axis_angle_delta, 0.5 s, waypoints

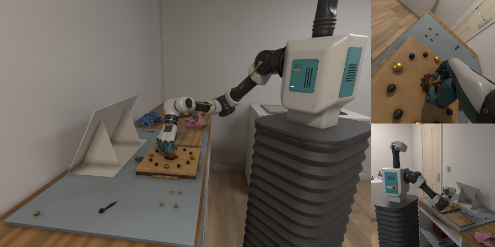R 412 -338 49, -1 -1 -100, 69 73 -1, 11, tips 17 28 106, 18 65 108, 7 43 68, -9 40 61, -21 40 55. Base. Camera 775 398 434, -49 -82 -28, -86 51 0

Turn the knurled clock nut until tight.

position: -0.1 -0.1 0.0; rotation: 0.00 -0.01 -1.00 56.6; gripper: 0.0; thumb: 0.1 0.4 -0.2; index: 0.1 -0.7 -0.3; middle: 0.0 0.0 -0.4; ring: 0.0 0.0 -0.3; little: 0.0 0.1 -0.2
base: 0.0 0.0 0.0
